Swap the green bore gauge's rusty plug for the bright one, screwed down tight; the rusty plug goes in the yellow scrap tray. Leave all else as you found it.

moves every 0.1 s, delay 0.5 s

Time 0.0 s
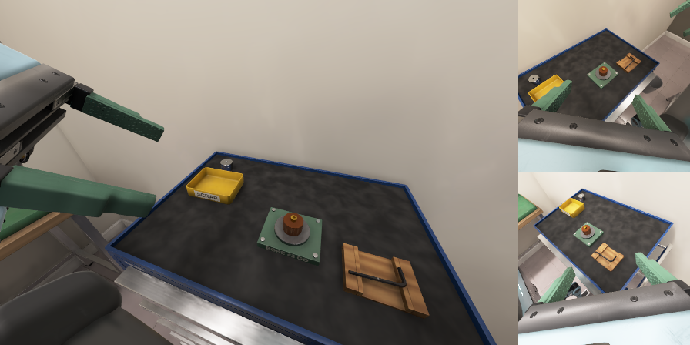C535 R573534256462565566586498551110e637557194 L474524285571562534532514406110e387539301 E524535

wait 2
L501499501500499499500
L503497502499499498500
L506495504499498496500
L508494505499498494500
L509492506499497492500
L511490508498496491500
L513488509498496490500e501500501
L514486510498496488500e500501500
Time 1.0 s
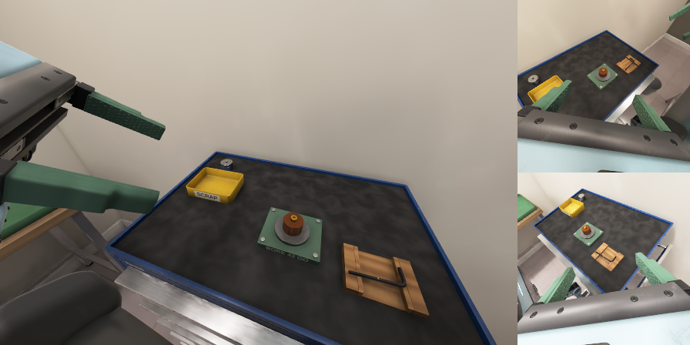C535 R573534256462565566586498551110e637557194 L475523286572560534534512407110e387539302 E524535

L515483511498495486500e502502502
L516481512497495485500e502502503
L517479513498496484500e503501502
L517478513498497483500e504503503
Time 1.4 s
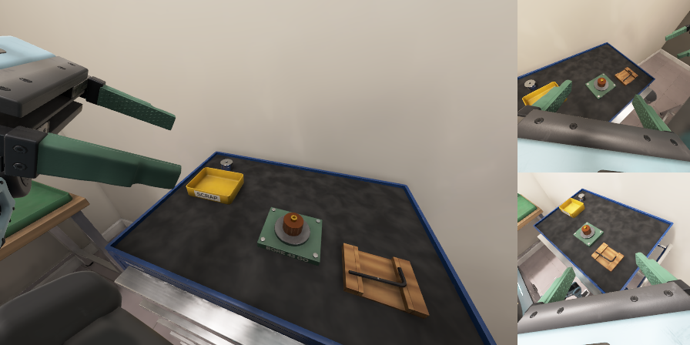C535 R573534256462565566586498551110e637557194 L480519289577552537540506408110e389540303 E524535

L516477512498497481500e504505503
L515475512498498480500e504504502
L515474511498499480500e503503502
L515474509498500480500e505504504
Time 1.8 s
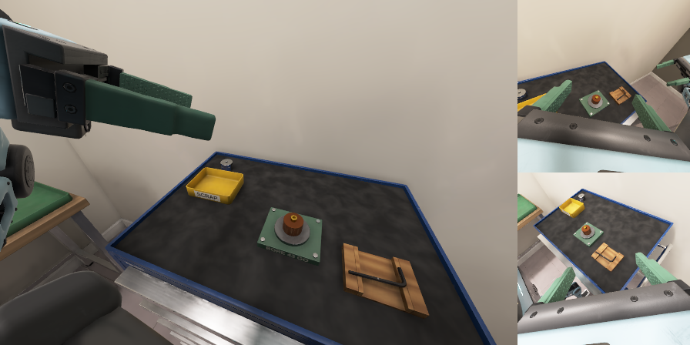C535 R573534256462565566586498551110e637557194 L486512294584537541546493411110e390540303 E524535

L514472507499501479500e506503504
L513473505500503480500e506504504
L512475502501505480500e504507504
L511476499502506480500e506506504
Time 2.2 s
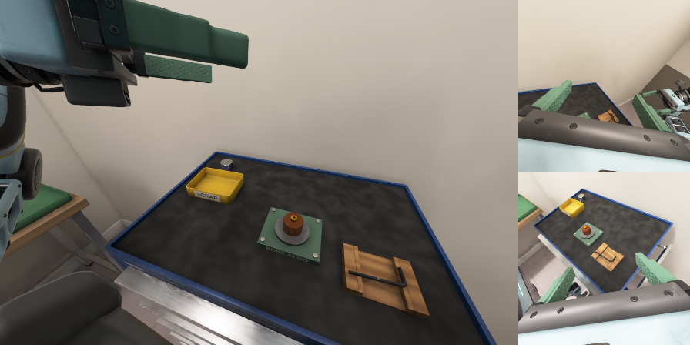C535 R573534256462565566586498551110e637556194 L494499300590511543544476414110e392542305 E524535

L510478495503508482500e506506504
L510481491504510484500e506506504
L509485488504511485500e505505503
L509489484505513487500e506507504
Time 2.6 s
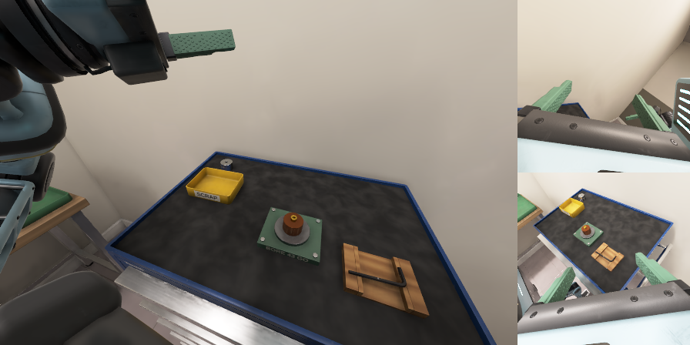C535 R573534256462565566586498551110e637557194 L500488302590483539531463412110e394544307 E524535

L510494480506514489500e508508505
L510499479507514492500e507506504
L508503480507513494500e505504502
L506502476508515496500e503502502
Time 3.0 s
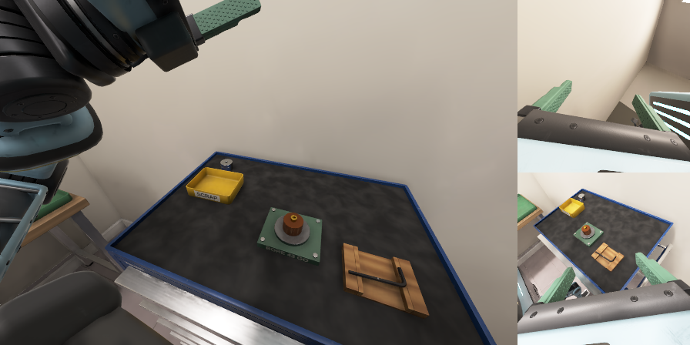C535 R573534256462565566586498551110e637557194 L505480299588459525509463408110e397546308 E524535

L504504471510517499500e502500501
L505512469512518504500e501497500
L507521470512517508500
L509529474512515512500
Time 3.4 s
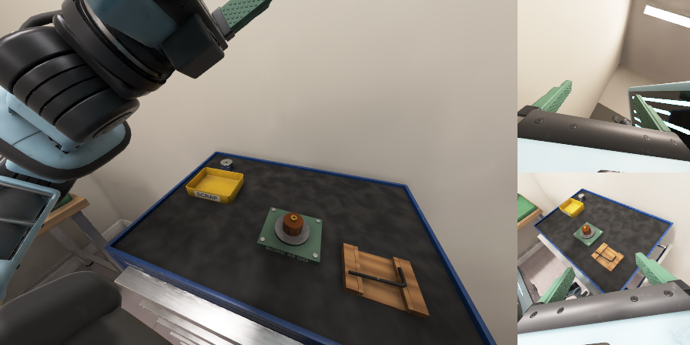C535 R573534256462565566586498551110e637556194 L509479290585447503485472405110e400548310 E524535

L510535480512512515500e500495500
L510542486511509519500e501497500
L511549493511506522500e501497500
L510550501510503523500e500496500
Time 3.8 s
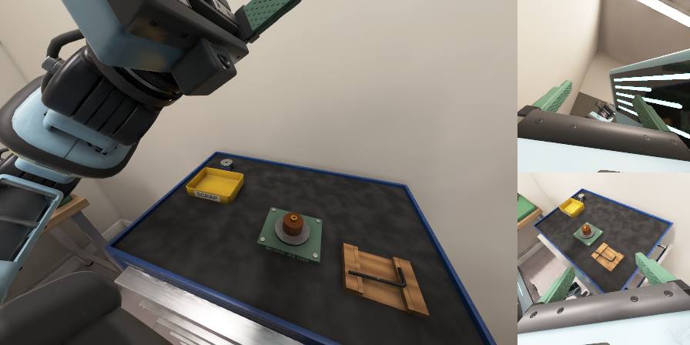C535 R573534256462565566586498551110e637556194 L511484277584453473462486409110e401548310 E524535

L508551508509500524500e501496500
L507552515508496525500e500496500
L505550520508493525500e501497501
L502548525507490524500e501495500
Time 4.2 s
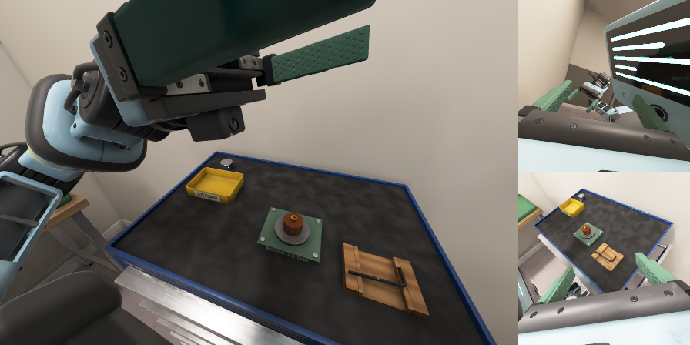C535 R573534256462565566586498551110e637557194 L515499271587477456453489413110e401547311 E524535

L500546530506488523500e501495500
L497541533506486521500e501496500
L495536535505485519500e500497500
L492533536505484518500e500497500
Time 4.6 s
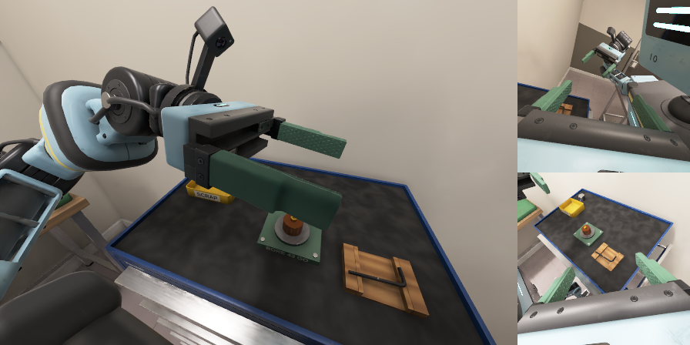C535 R573534256462565566586498551110e637557194 L519521276589515457459484410110e401546311 E524535

L490528536505483516500e501497500
L489524535505483514500e500497500
L489520533504484512500e500497500
L488517530504484510500e500499500
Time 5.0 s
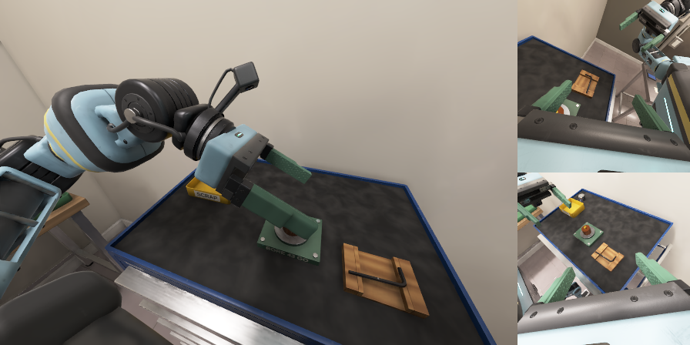C535 R573534256462565566586498551110e637557194 L519540289585547476482482403110e401544311 E524535

L488513527504485509500e502500501
L489510525503487508500
L490508522503488506500
L491507518503490505500
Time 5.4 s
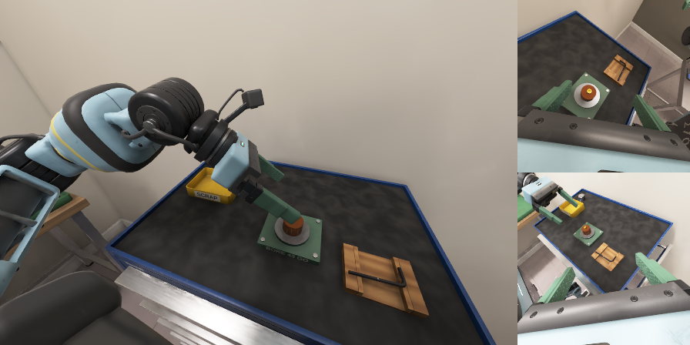C535 R573534256462565566586498551110e637557194 L514553306574567502513488402110e401543311 E524535

L492504513502492503500
L494502510502494502500
L496502507501496502500
hold
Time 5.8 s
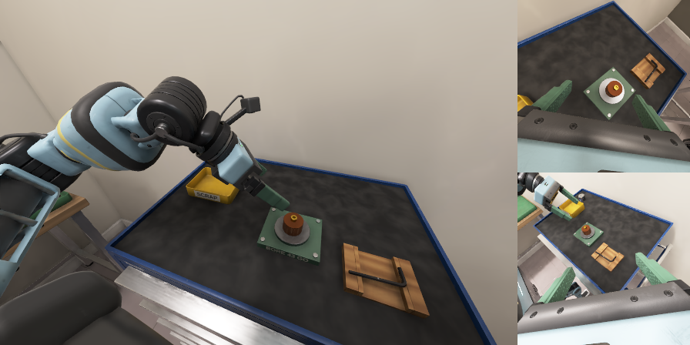C535 R573534256462565566586498551110e637557194 L509557316565574518532495405110e401543311 E524535

L500501501500499500500
hold
hold
hold
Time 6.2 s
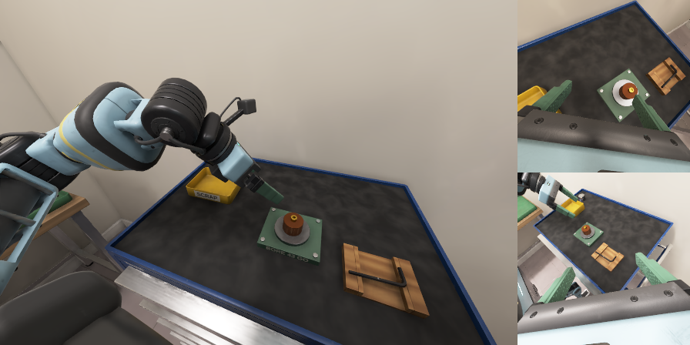C535 R573534256462565566586498551110e637557194 L506559321559576527543499410110e401542311 E524535

B499501501
B494507505
B486515511
B479523517
L495498499501500500500 B474527520
B473529521
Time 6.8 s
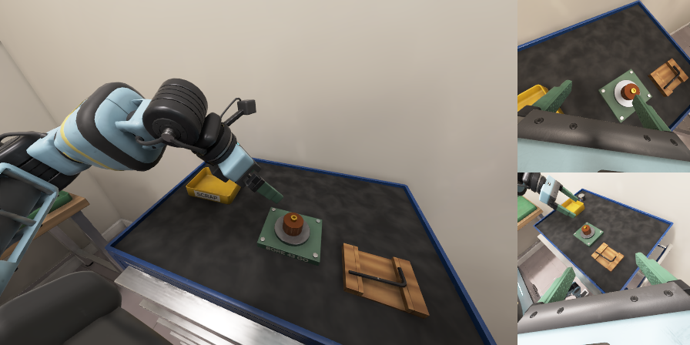C535 R573534256462565566586498551110e637557194 L506559322558576528544499410110e401542311 E524535

B476526519
L502501500 B482520515
B489512509
hold
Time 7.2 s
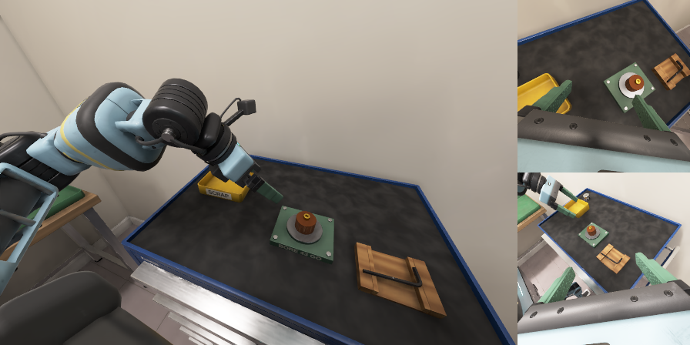C535 R573534256462564566586498551110e636557194 L506559322558577528544499410110e401542310 E524535

hold
hold
hold
hold
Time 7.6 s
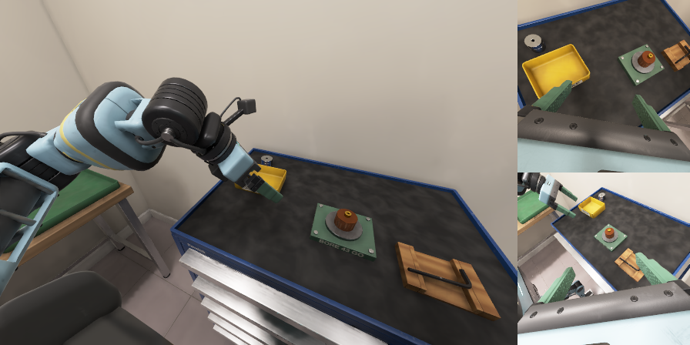C535 R573533256463565567586497551110e638557194 L506559322558576529544500410110e402542311 E524535

hold
hold
E499500
E486500
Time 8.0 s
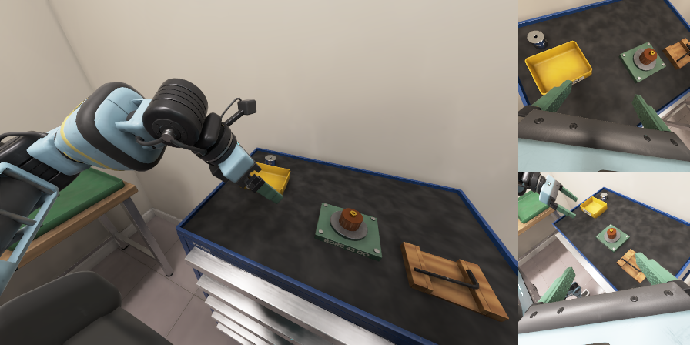C535 R573534256462565566586498551110e636556194 L506559322558577528544500410110e401542311 E524535

E458500
E427501
E405501
E402501
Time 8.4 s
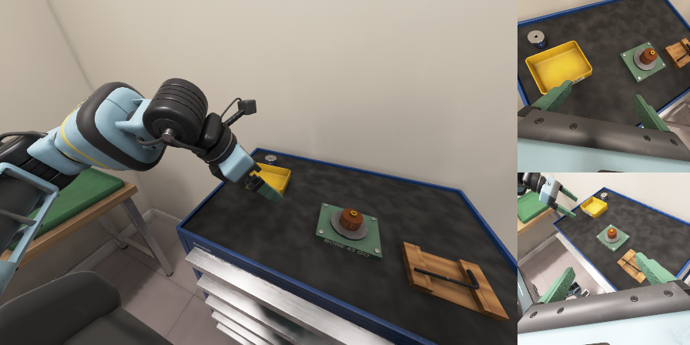C535 R573534256462565566586498551110e637557194 L506559322558577528544500410110e401542311 E524535

E421501
hold
hold
hold
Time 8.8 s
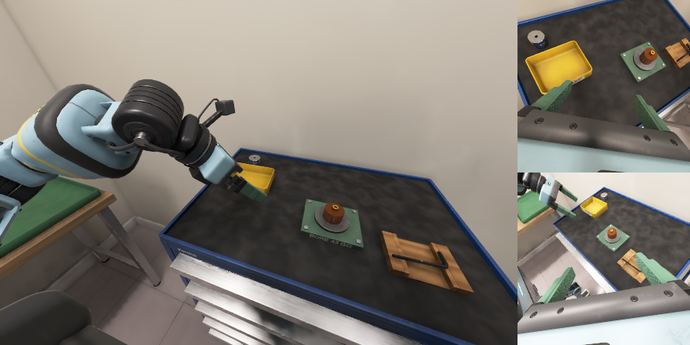C535 R565534269450565558575498567110e640556221 L487559321551577539560500420110e386542290 E513535

hold
hold
hold
hold
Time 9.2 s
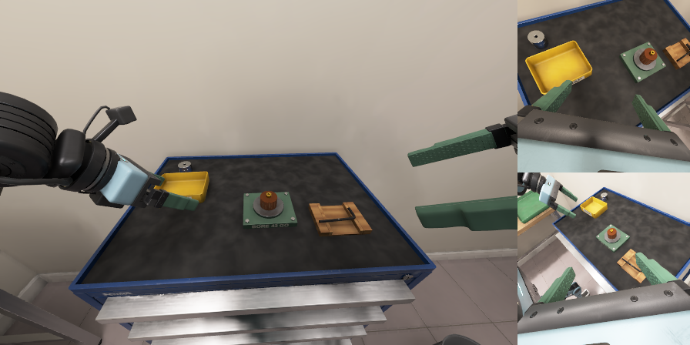C535 R548534286435565540551498586110e634556262 L458559312537577553582500442110e372542252 E495535

hold
R499500501499501501500
R498500502496502502500
R496500504493503503500
R493500507490504503500
R491500509487505504500
R489501510484507505500
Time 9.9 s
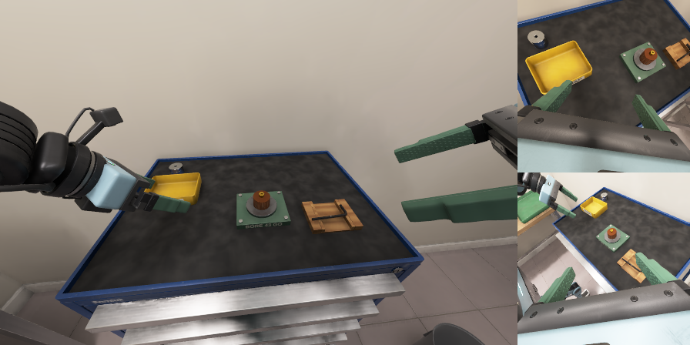C535 R547534287434565539549498587110e633556266 L456559311536577554583500444110e371542249 E494535

R487502512481509505500
R484503514478510504500
R481504515476512504500
R478506515475514502500
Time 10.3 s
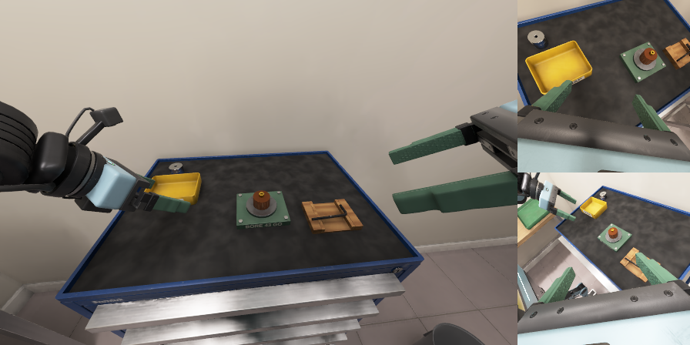C535 R545533289433566535553508585110e631556268 L456559311536577554583500444110e371542249 E494535

R476508515474515500500
R474509516473517498500e476489520
R472511516473519496500e477485518
R471514515473521494500e474485518
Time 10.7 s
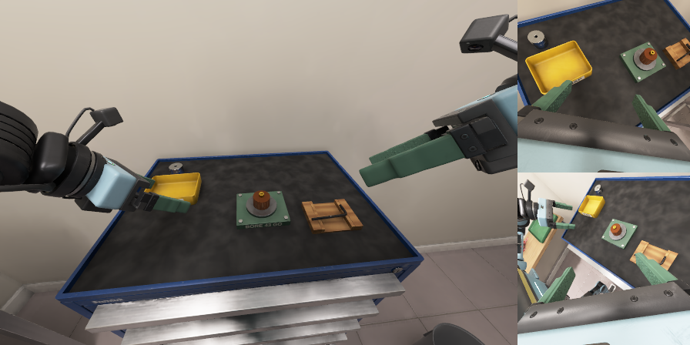C535 R539534294432569525561534571110e626555274 L456559311536577554583500444110e371542249 E494535

R472516515474523492500e473486517
R473517515476525490500e472482515
R474519514478526488500e472480513
R476520513481527486500e470480512
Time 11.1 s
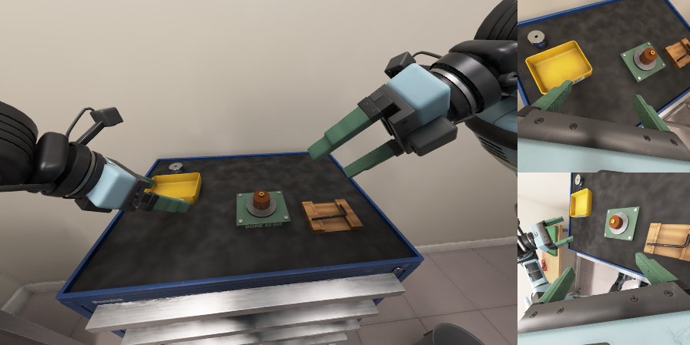C535 R529537301436576511574557537110e616551283 L456559311536577554583500444110e371542249 E494535

R479520513484528485500e471482510
R482519514487529485500e471480508
R485518514489529485500e473480506
R489516514492528486500e475480503
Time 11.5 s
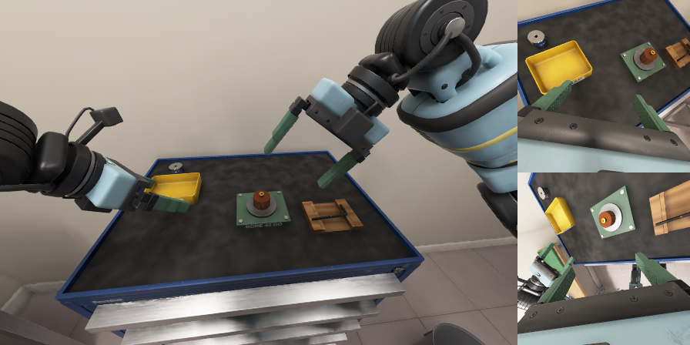C535 R516545308449586498585550481110e601542292 L456559311536577554583500444110e371542249 E494535

R492515514495527486500e477483502
R494512513498526487500e478484501
R496512512499524488500e480486500
R499509512500521490500e484487499
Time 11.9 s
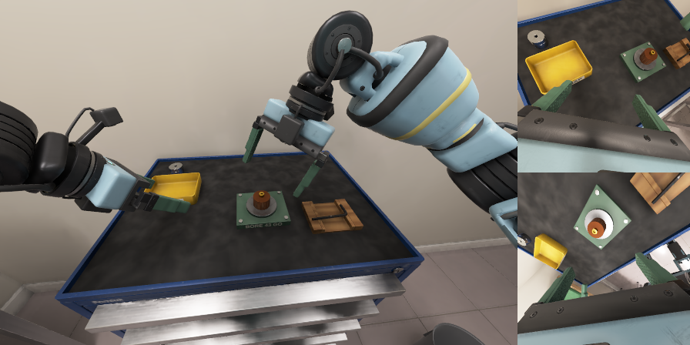C535 R507553314468595494575521437110e588533296 L456559311536577554583500444110e371542249 E494535

R500506510501518492500e487487498
R501503509502515493500e489489498
R501503507501511495500e491493499
R501501505501508497500
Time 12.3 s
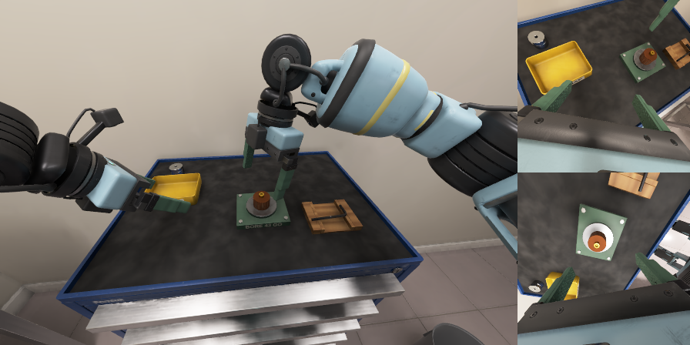C535 R504559320484599496550504414110e581528297 L456559311536577554583500444110e371542249 E494535

R500501502501504498500
R500501501
hold
R500500500500500500500
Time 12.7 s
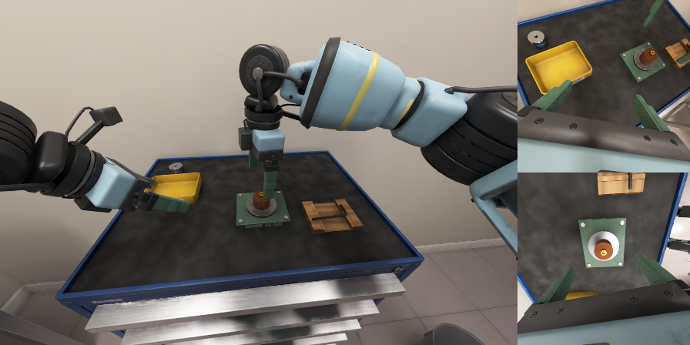C535 R503562324497600499524500403110e574523296 L456559311536577554583500444110e371542249 E494535

hold
R500502500500500500460
R501508498500500500460
R502514497500500500460
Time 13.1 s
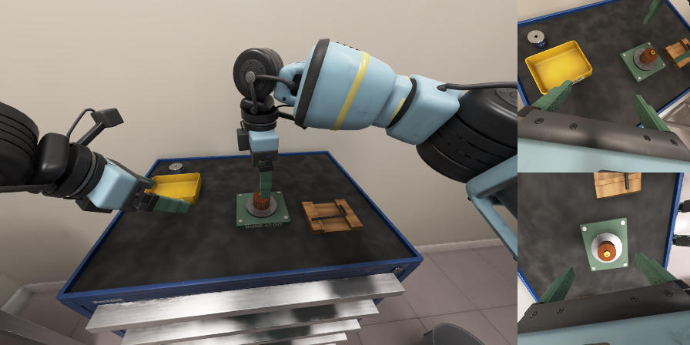C535 R503563326500600500517500401110e573522296 L456559311536577553583500444110e371542249 E494535

R503517497500500500460
R502517497499500500460
R501514497499500500460
R501511498
R501509500
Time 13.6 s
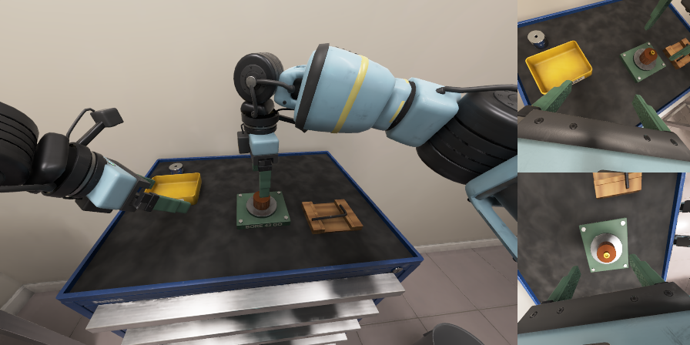C535 R504565325500600500517500401082e573522296 L456559311536577554583500444110e371542249 E494535

R500507500
R500504500
hold
hold
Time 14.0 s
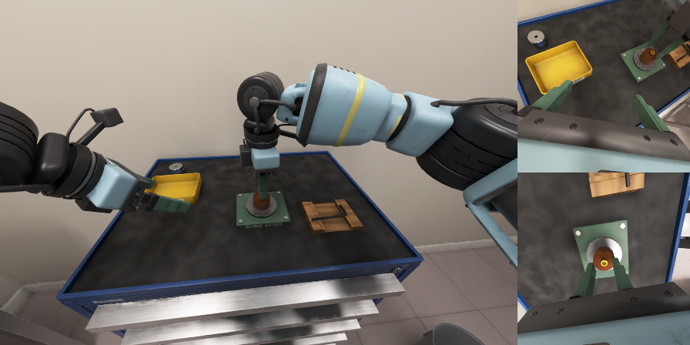C535 R505572324500600499517499401024e575526297 L456559311536577554583500444110e371542249 E494535

R500500500500500500480
hold
hold
hold
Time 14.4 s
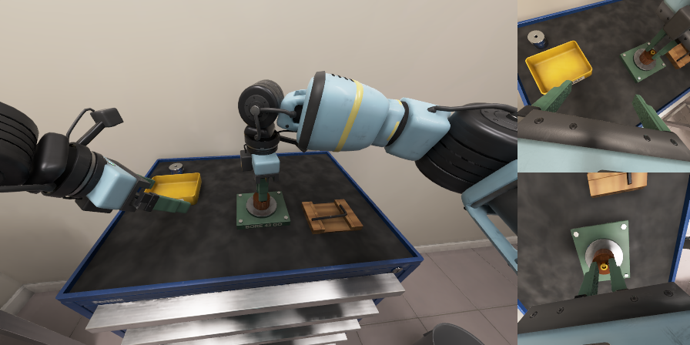C535 R505574324500600499517499401020e576527297 L456559311536577554583500444110e371542249 E494535

hold
R500500500500486500500
R500500500500464500500
R500500500500450500500
R500500500500446500500
R500500500500445500500
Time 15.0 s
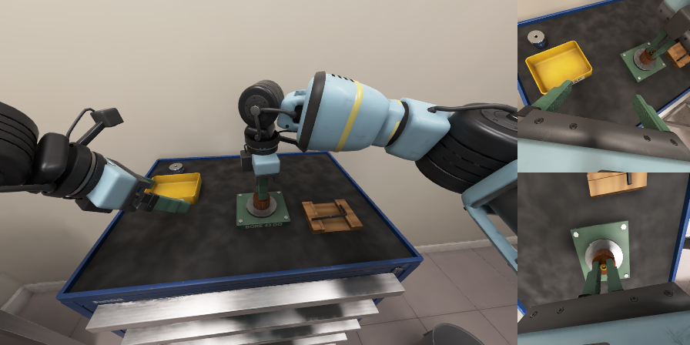C535 R505574324500600499517499401012e576527297 L456559311536577554583500444110e371542249 E494535

R500500500500445500500
R500500500500445500500
R500500500500445499500
R500500500499445499500
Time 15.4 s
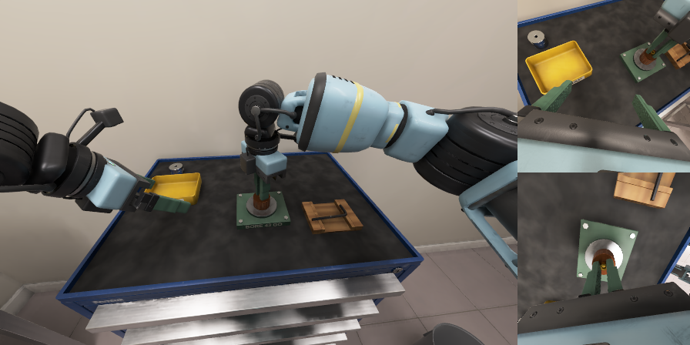C535 R505574324500600499566500425012e576530297 L456559311536577554583500444110e371542249 E494535

R500500499499445500500
R501500500500445500500
R501500500500446500500
R501500500500446500500
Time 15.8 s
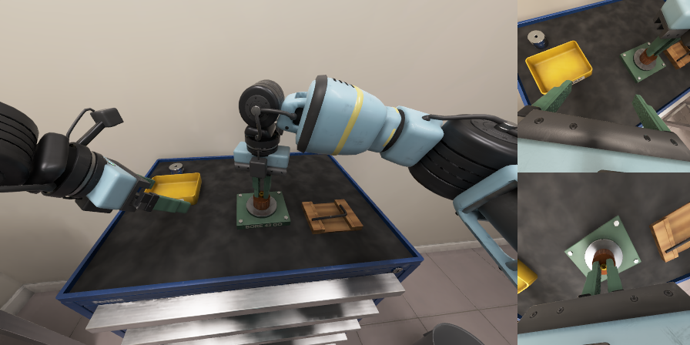C535 R505574324500600500600500497012e575532298 L456559311536577554583500444110e371542249 E494535

R501500500500445500500
R501500500499445500500
R501500500499445499500e499500500
R501500500500445499500
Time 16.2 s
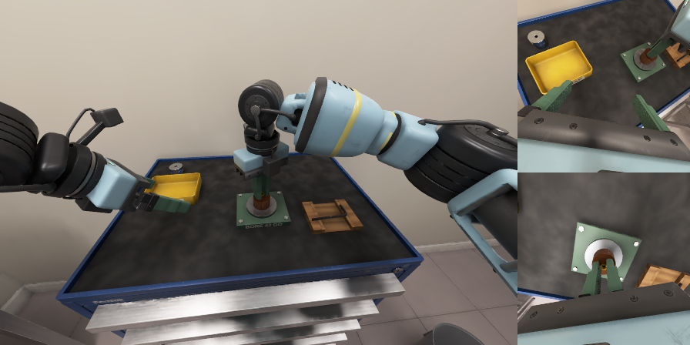C535 R505574324500600500570500571012e575534298 L456559311536577554583500444110e371542249 E494535

R501500500500446500500e502494499
R501500500500446500500e501492499
R501500500500445500500
R501500501500445500500
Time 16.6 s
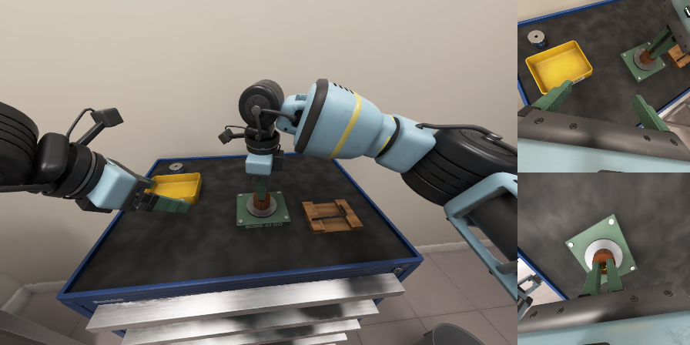C535 R505574324500600499496501600012e575535299 L456559311536577554583500444110e371542249 E494535

R501500501500445499500
R501500501500446499500
R500500501500446500500
R500500501500445500500
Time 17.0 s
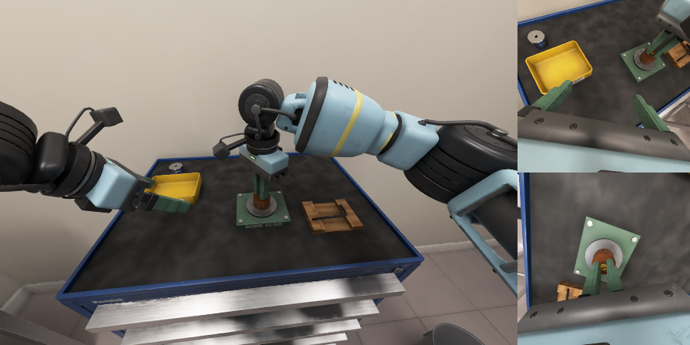C535 R505574324500600500432500573012e575533298 L456559311536577554583500444110e371542249 E494535

R500500501500445500500e500500500
R500500501500459500500
R500500500500481500500
hold
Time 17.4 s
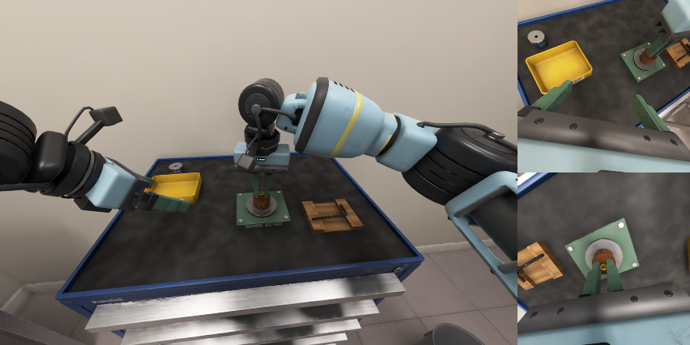C535 R505574324500600500400500500012e575535299 L456559311536577554583500444110e371542249 E494535

hold
R500500500500501500510
R500500500500501500507
hold
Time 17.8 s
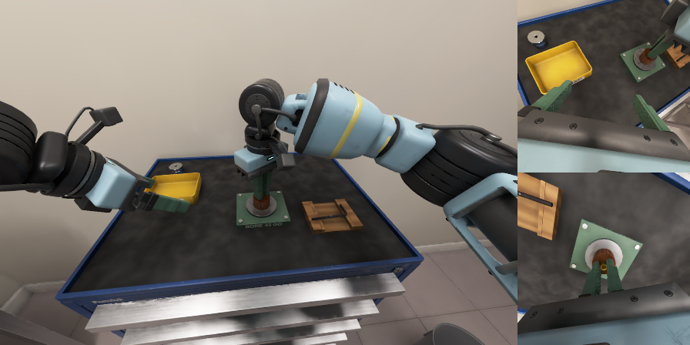C535 R505574324500600500426500432012e575536299 L456559311536577554583500444110e371542249 E494535

R500500500500514500500
R500500501500536500500e501486498
R500500501500550500500
R500499500500554500500
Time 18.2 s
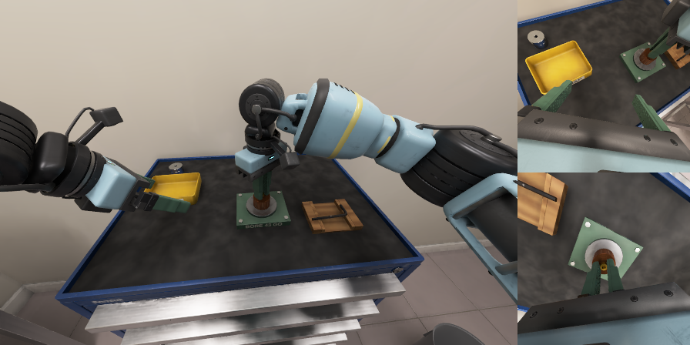C535 R505574324500600500429500430022e575536299 L456559311536577554583500444110e371542249 E494535

R500501499500554500500e500495500
R500500500500555500500
R500500500501555500500
R500500500501555500500e501493498
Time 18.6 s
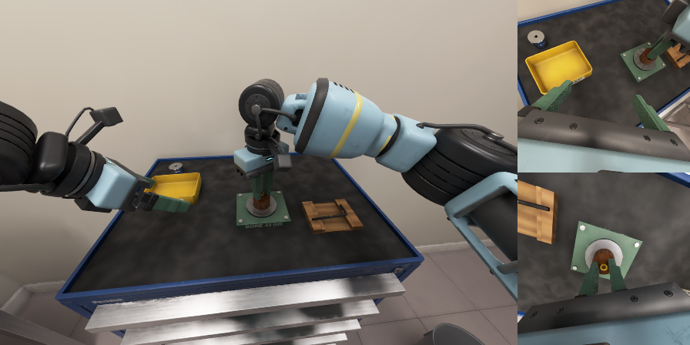C535 R505574324500600500414500450019e575533298 L456559311536577553583500444110e371542249 E494535

R500500500500555501500
R500499500500555501500
R500499500500555500500
R500500500500554500500
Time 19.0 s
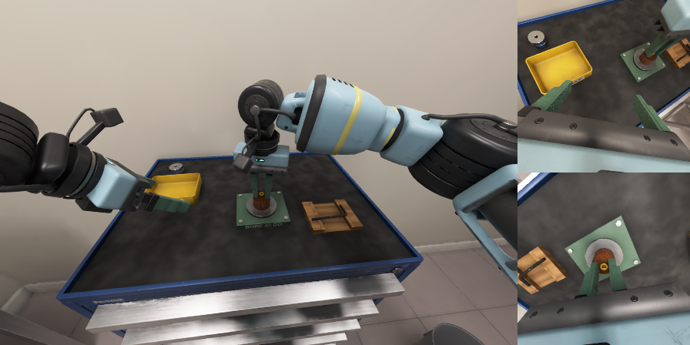C535 R505574324500600499404501528019e575531298 L456559311536577554583500444110e371542249 E494535

R500500500501554500500e500491498
R500500500501555500500
R500500500500555500500
R500501500500555500500
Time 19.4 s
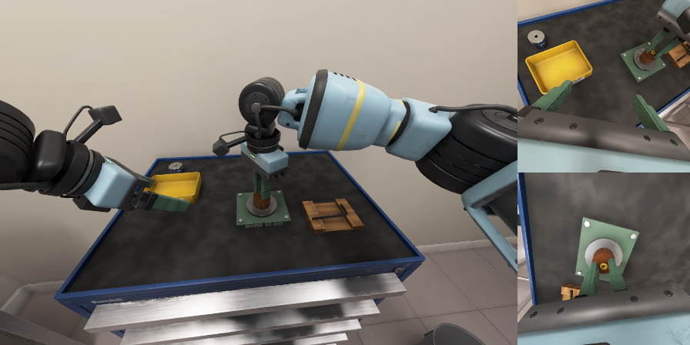C535 R505573323500600499465501594019e576527297 L456558310536577554583500444110e371542249 E494535

R500499501501555500500e500491497
R500500500501554500500
R500500500500554501500
R500499500500555501500
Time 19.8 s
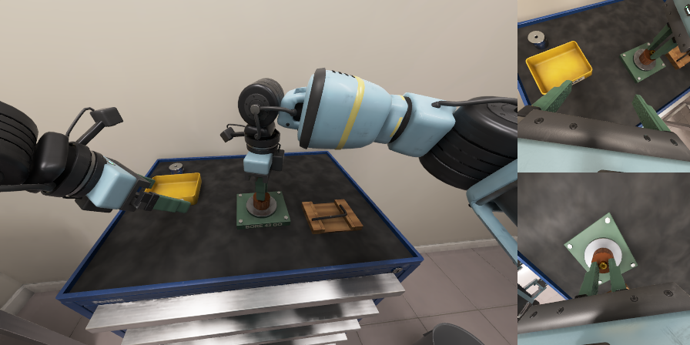C535 R505574324500600500544500590019e575525296 L456559311536577554583500444110e371542249 E494535

R500500500500555500500e499489496
R500500500501555500500
R500500500501555500500
R500500500500554500500
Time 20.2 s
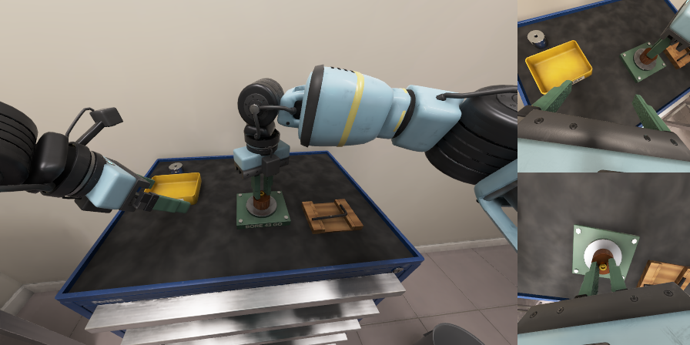C535 R505574324501600500592500539019e575522295 L456559311536577553583500444110e371542249 E494535

R500500500500554501500
R500500500500555500500
R500500500500541500500e497490496
R500500500500519500500
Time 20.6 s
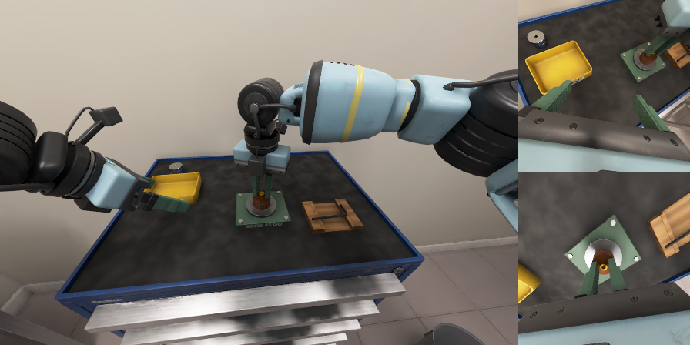C535 R505574324500600500591500459019e575518294 L456559311536577553583500444110e371542249 E494535

R500499500
hold
R500500500500499500481
hold
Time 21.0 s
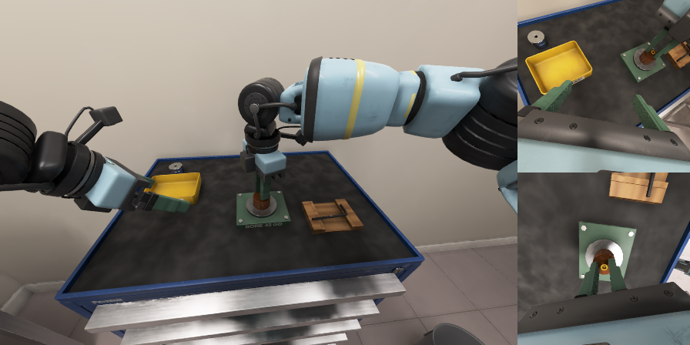C535 R505574324500600499525499403019e574513292 L456559311536577554583500444110e371542249 E494535

hold
hold
hold
R500500501500486500500
